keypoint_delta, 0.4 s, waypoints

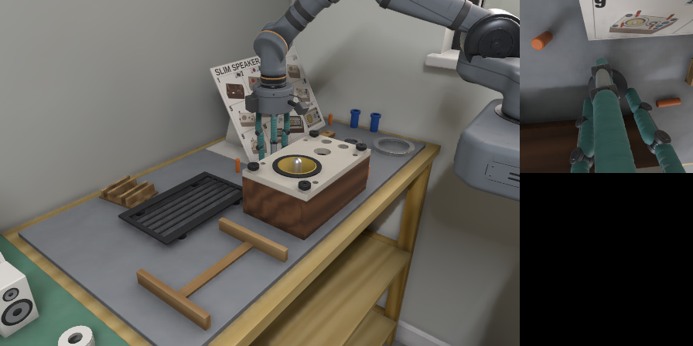R 34 478 991, 1 100 0, -2 0 100, 51. Base. Camera 524, 0 47 89, 100 0 0

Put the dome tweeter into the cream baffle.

R500488500500500506500500494
